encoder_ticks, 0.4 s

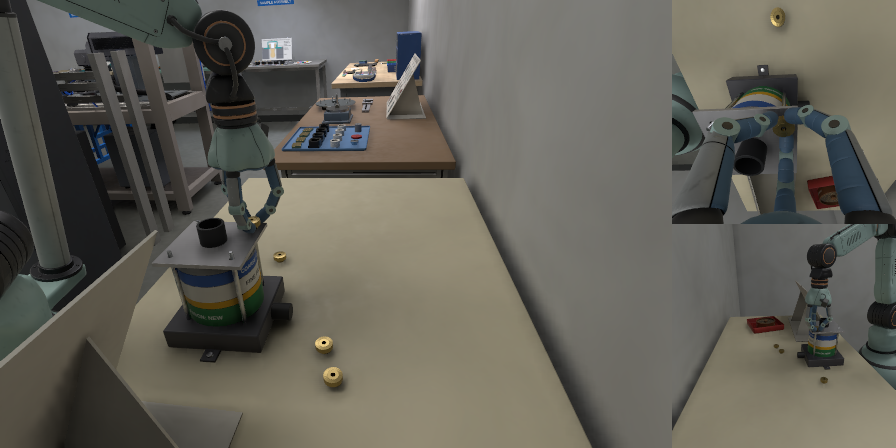R joints -17 -6 112 -4 64 56, 343 98 164, -1 -1 -100, 78 -62 0, 18, tips 0 -16 145, 15 1 145, -15 12 146. Torso joints 168. Base. Camera 500 -430 431, -4 88 -47, 100 2 -5
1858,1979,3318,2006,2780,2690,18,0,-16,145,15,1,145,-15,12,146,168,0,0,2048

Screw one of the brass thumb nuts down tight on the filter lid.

1863,1975,3322,2008,2779,2738,3,1,6,132,-17,6,127,4,-19,125,168,0,0,2048
